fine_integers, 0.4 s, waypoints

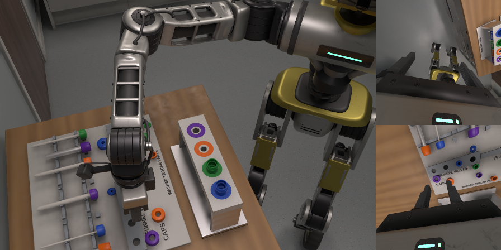R 544 -327 151, 7 -1 -100, -81 -58 -5, 39. L 307 149 382, 0 0 -100, 0 -100 0, 110. Base. Camera 848 -81 910, -57 -23 -79, -37 93 0
54416,-32690,15104,-27747,14299,-1033,3896,30703,14934,38174,31411,0,1,11000,0,0,0

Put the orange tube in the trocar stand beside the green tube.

61242,-37527,8416,-29522,13902,-8046,3896,30712,14943,38165,31408,0,-7,11000,-16,4,-1
